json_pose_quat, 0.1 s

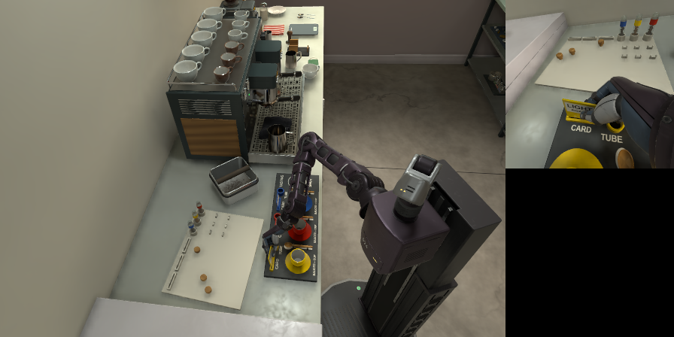R 394 -191 20, 22 67 -70, 80 -54 -26, 0, tips 13 32 105, 20 43 106, 6 46 105, -8 34 51, -18 34 46. Base. Camera 550 422 1208, -13 -66 -74, -96 28 -8
{"arm": {"position": [0.394, -0.191, 0.020], "rotation": [0.281, -0.837, -0.390, -0.264], "gripper": 0.000, "thumb": [0.013, 0.032, 0.105], "index": [0.020, 0.043, 0.106], "middle": [0.006, 0.046, 0.105], "ring": [-0.008, 0.034, 0.051], "little": [-0.018, 0.034, 0.046]}, "base": [0.000, 0.000, 0.000]}

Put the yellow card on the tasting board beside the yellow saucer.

{"arm": {"position": [0.397, -0.191, 0.020], "thumb": [0.013, 0.038, 0.103], "index": [0.019, 0.043, 0.105], "middle": [0.005, 0.044, 0.104], "ring": [-0.008, 0.035, 0.051], "little": [-0.017, 0.034, 0.046]}}
